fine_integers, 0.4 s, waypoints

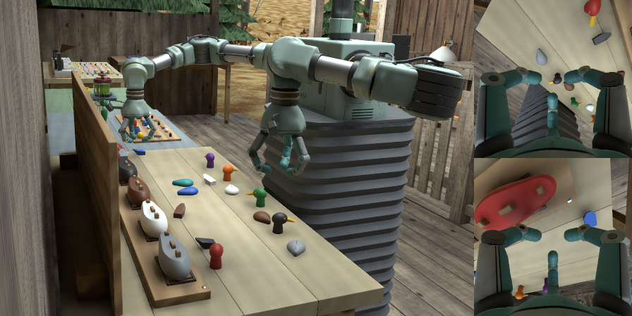R 541 -418 72, 0 1 -100, -82 -57 0, 39, tips 0 -28 133, 24 13 133, -24 14 133. L 370 350 186, 0 0 -100, 98 -18 0, 39, tips 0 28 132, 23 -14 132, -24 -14 133. Base. Camera 830 1241 507, -36 -89 -28, -93 36 4
54076,-41821,7222,-27791,14526,44,3931,0,-2813,13269,2407,1349,13266,-2364,1354,13258,37031,34984,18603,-24074,-20163,0,3886,0,2755,13249,2348,-1397,13235,-2355,-1405,13253,0,0,0

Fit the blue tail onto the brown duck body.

51036,-49520,3841,-30642,6990,-3,3942,0,-2885,13263,2421,1349,13258,-2341,1380,13247,37044,34947,18605,-24054,-20194,-10,3922,0,2785,13284,2369,-1421,13248,-2376,-1428,13266,5,8,-3
